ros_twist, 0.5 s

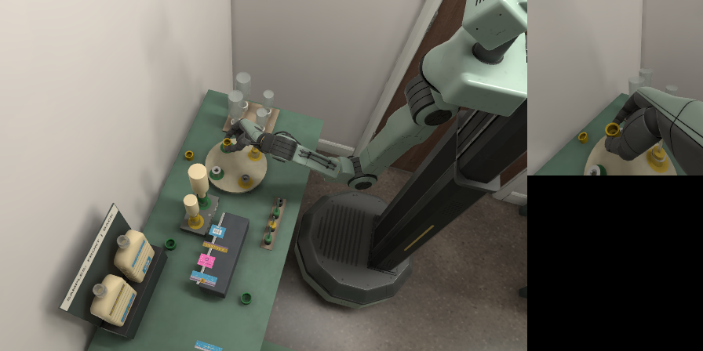R 626 55 156, 63 20 -75, 30 -95 0, 11, tips 19 36 148, 20 79 150, 8 54 76, -13 52 67. Base. Camera 375 775 1361, 7 -46 -88, -97 -25 5

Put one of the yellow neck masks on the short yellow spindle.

twist: {linear: {x: -0.150, y: -0.091, z: 0.025}, angular: {x: 0.00, y: 0.01, z: -0.45}}
gripper: {position: 0.000}
thumb: {thumb_x: 0.000, thumb_y: 0.000, thumb_z: 0.000}
index: {index_x: 0.000, index_y: 0.000, index_z: 0.000}
middle: {middle_x: 0.000, middle_y: 0.000, middle_z: 0.000}
ring: {ring_x: 0.000, ring_y: 0.000, ring_z: 0.000}
cmd_vel: {linear: {x: 0.000, y: 0.000}, angular: {z: 0.000}}
